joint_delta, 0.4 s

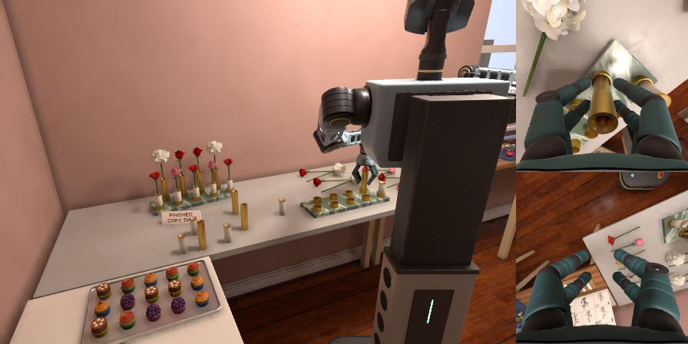R joints 107 65 -102 87 -83 94 112, 501 -390 1135, 0 0 -100, 0 100 0, 32, tips 19 -24 131, 19 24 131, -19 24 131, -19 -24 131. L joints 54 1 -68 57 -131 84 -68, 516 -10 884, 2 -3 -100, -48 -88 2, 29, tips 18 23 131, 19 -23 131, -19 -23 131, -19 23 131. Torso joints 809. Base. Camera -831 439 1442, 93 4 -35, 3 -100 -3

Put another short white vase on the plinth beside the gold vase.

R501500500500500501500500t500501500i500500500m500500500r500500500 L529529542601513599530505t500503500i500497500m500497500r500502500 B500500500
